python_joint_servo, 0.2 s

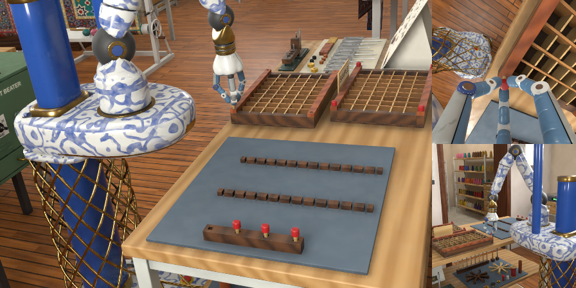R joints -42 21 5 137 1 19 46, 271 242 81, 0 6 -100, 100 0 0, 10, tips 0 -13 146, 12 7 146, -11 6 146. Torso joints 579. Base. Camera 871 -1140 671, -39 81 -44, 92 38 -12
arm.servo_j([-0.733, 0.372, 0.096, 2.396, 0.021, 0.327, 0.803])
arm.gripper.move(0.010)
arm.move_thumb(0.000, -0.013, 0.146)
arm.move_index(0.012, 0.007, 0.146)
arm.move_middle(-0.011, 0.006, 0.146)
torso.move(0.579)
base.move(0.000, 0.000, 0.000)

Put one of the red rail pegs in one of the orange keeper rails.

arm.servo_j([-0.732, 0.378, 0.095, 2.398, 0.021, 0.319, 0.802])
arm.gripper.move(0.000)
arm.move_thumb(0.000, -0.002, 0.140)
arm.move_index(-0.001, -0.001, 0.138)
arm.move_middle(0.003, 0.000, 0.139)
